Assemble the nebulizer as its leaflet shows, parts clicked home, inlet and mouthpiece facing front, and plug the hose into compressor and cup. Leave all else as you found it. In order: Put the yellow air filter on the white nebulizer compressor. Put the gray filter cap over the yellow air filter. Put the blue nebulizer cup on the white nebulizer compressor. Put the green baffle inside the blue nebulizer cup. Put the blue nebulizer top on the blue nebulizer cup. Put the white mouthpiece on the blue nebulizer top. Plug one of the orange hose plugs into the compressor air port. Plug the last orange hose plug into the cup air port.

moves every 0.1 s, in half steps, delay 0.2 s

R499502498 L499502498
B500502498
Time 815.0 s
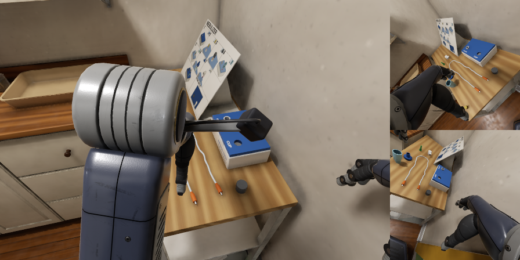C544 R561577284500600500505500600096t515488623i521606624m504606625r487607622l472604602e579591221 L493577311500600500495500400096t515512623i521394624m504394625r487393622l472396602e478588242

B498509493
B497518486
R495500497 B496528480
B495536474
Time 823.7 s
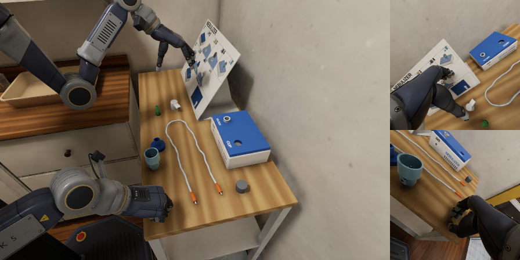C544 R470633312500600500594500534013t515533624i524561626m506560626r490540566l479539560e392583245 L481583417500600500401500483096t515512623i521394624m504394625r487393622l472396602e410583382

Rt500499500i500494500
Rt500504499i500498499m500498499
Rt501510497i499498498m500495498r500500499l500500499
Rt501511497r500500497l500500497
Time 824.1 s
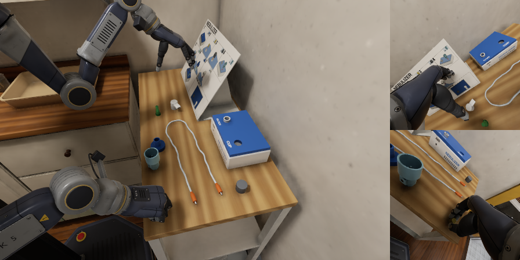C544 R470633312500600500594500534011t515532625i524555626m506559626r490540566l479539560e392583245 L481583417500600500401500483096t515512623i521394624m504394625r487393622l472396602e410583382

Rt501510497i499497499
Ri499495499m500495498r500500497
Rr500500497l501501497
Rt501509498
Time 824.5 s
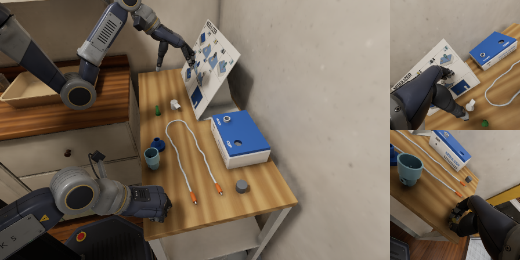C544 R470633312500600500594500534008t515534624i524557626m506558626r490540564l479539557e392583245 L481583417500600500401500483096t515512623i521394624m504394625r487393622l472396602e410583382

Rt501510497r500500497
R500494500m500494498r500500497l500500498
R501476504i499495498l500500498
R511460513r499501497l500500498
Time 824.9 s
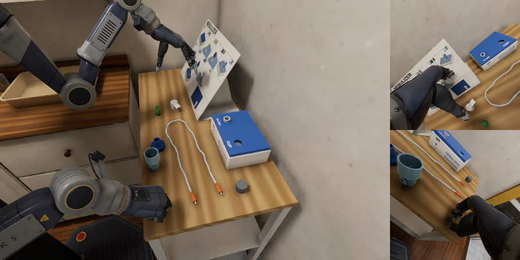C544 R470633312500600500594500534008t515534624i524556626m506558626r491540560l479540554e392583246 L481583417500600500401500483096t515512623i521394624m504394625r487393622l472396602e410583382

R532454534500496500500t501511497l500501498
R553452552500494500500
R565450565500494500500m499494497r500501499
R569446572500492500500l500501499
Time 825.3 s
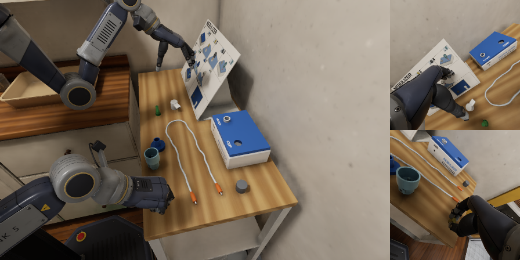C544 R475624317500600500594500535008t515534624i524556626m506558626r490541557l479541552e400587253 L481583417500600501401500483096t515512623i521394624m504394625r487393622l472396602e410583382

R570446574500490500500r500502499
R571452576500490500500
R571464582500490500500t501512496m500494497
R570476587500490500500i498494498
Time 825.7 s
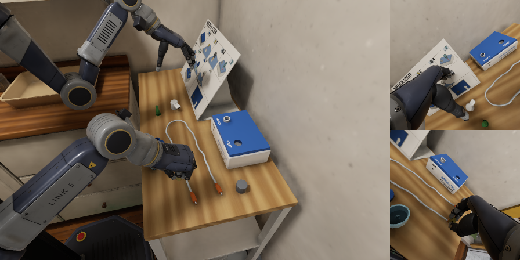C544 R491612333500600500591500541007t516535624i524556626m506558626r490542556l478542551e421591271 L481583418500600501401500483096t515512623i521394624m504394625r487393622l472396602e410583382

R569488591502490499500
R568498594502490499500
R566502594501490497500
R564502595501490497500
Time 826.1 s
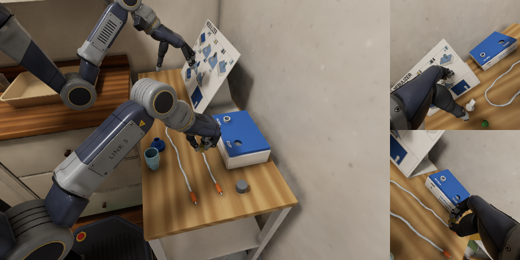C544 R506608353499600500588501548007t516535624i524556626m506558625r490543556l478542551e439585287 L481583418500600501401500483096t515512623i521394624m504394625r487393622l472396602e410583382

R559502599502490499500
R550502597502492499500
R541502588501494497500
R530504572503496497500
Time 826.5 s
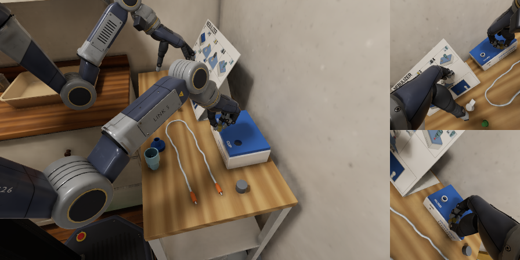C544 R520607374499600499584502554007t516535624i524556626m506558625r490543556l478542551e453572302 L481583418500600501401500483096t515512623i521394624m504394625r487393622l472396602e410583382

R518512549
R510518524502498499500
R502514508
hold
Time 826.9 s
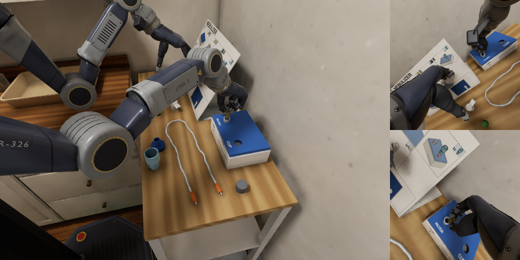C544 R526609388499600500582501557007t516535624i524556626m506558625r490543556l478542551e458562311 L481583418500600500401500483096t515512623i521394624m504394625r487393622l472396602e410583382

hold
R497500499501500497500
hold
hold
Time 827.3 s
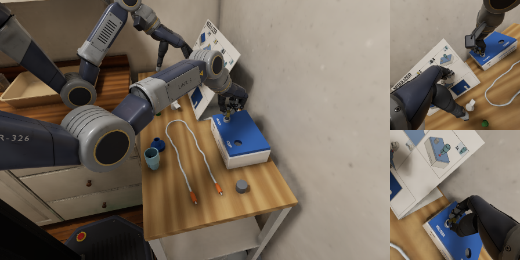C544 R526610389499600500582501557007t516535624i524556626m506558625r490543556l478542551e458562311 L481583418500600500401500483096t515512623i521394624m504394625r487393622l472396602e410583382

hold
hold
R499504496
hold
hold
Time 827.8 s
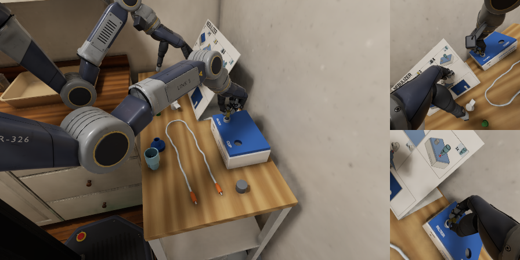C544 R526610389500600500582500557007t516535624i524556626m506558625r490543556l478542551e458562311 L481583418500600500401500483096t515512623i521394624m504394625r487393622l472396602e410583382

hold
R497502499
R495506497501500497500t500512497i499494498
R494510496503500495500
R496510495
R497512497
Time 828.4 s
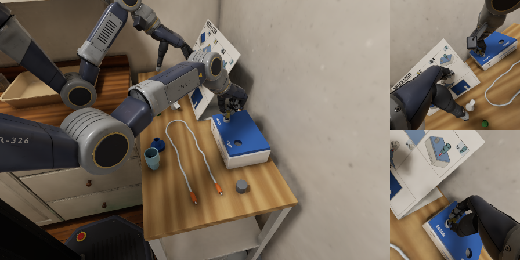C544 R526611388501600501582499557007t515535625i524556626m506558625r490543556l478542551e457564309 L481583418500600500401500483096t515512623i521394624m504394625r487393622l472396602e410583382

R499512498
R497512499
R497510499
R497508499
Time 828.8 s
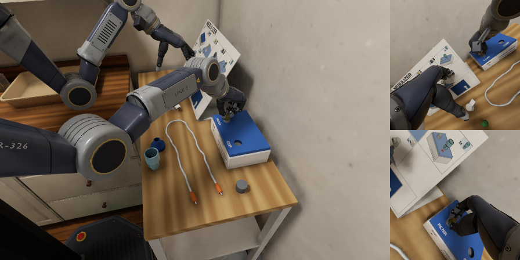C544 R526613388502600501582498557007t515535625i524556626m506558625r490543556l478542551e456564309 L481583418500600500401500483096t515512623i521394624m504394625r487393622l472396602e410583382

hold
hold
Rt500507498i499497499m500496499
Rt500501500i500499500m500499500
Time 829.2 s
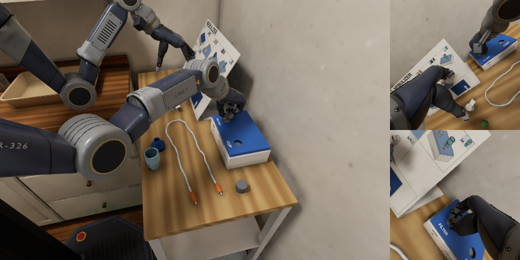C544 R526614388502600501582497557007t515535625i524556626m506558625r490543556l478542551e456565309 L481583418500600500401500483096t515512623i521394624m504394625r487393622l472396602e410583382

Rt500499500i500501500m500502500
Rt500498500i500503500m500503500
Rt500497500i500504500m500505500
Rt500494500i500509500m500508501r500499502l500499501
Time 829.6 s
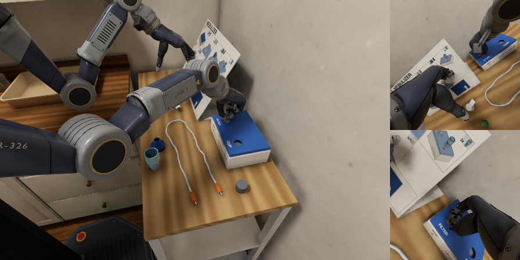C544 R526614388502600501582497557010t515532625i524557626m506558625r490543556l478542551e456565309 L481583418500600500401500483096t515512623i521394624m504394625r487393622l472396602e410583382

Rt500493499i500510500m500512501l500498504
Rt500495499m501513501r500498506l500499503
Rm501506500r500499504l501499505
Ri500501500m501499500
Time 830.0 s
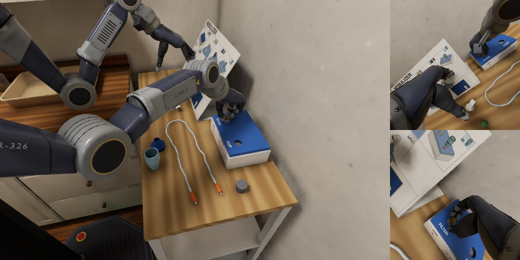C544 R526614388502600501582498557025t515527625i524566626m506568625r490542558l478540553e456565309 L481583418500600500401500483096t515512623i521394624m504394625r487393622l472396602e410583382

R499490496t500494500i500506500m500503500r500500502l500500503
R499472492t500490500i500510500m500507500r500500502l500500502
R503468470r500500502
R506482433r500500502l500500502
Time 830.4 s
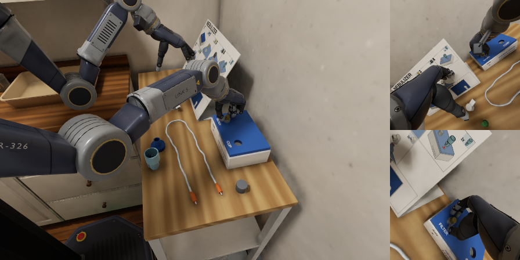C544 R526613388502600501582497557034t515523624i524571626m507572625r490541562l478540557e456565308 L481583418500600500401500483096t515512623i521394624m504394625r487393622l472396602e410583382

R509498403r500500502
R510502388499500503500r500500502
R511502383l501499501
R511502383499502503500
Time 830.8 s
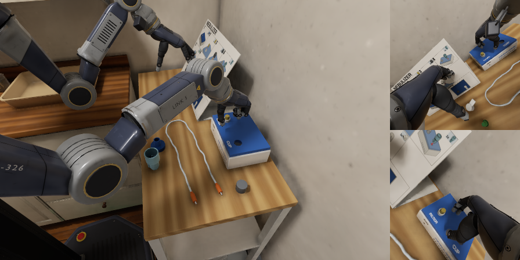C544 R528609372502600501582497557047t515516624i524578626m507578625r490541565l478540559e453575297 L481583418500600500401500483096t515512623i521394624m504394625r487393622l472396602e410583382

R509506386
R510516388499500503500
R508536401
R506560427
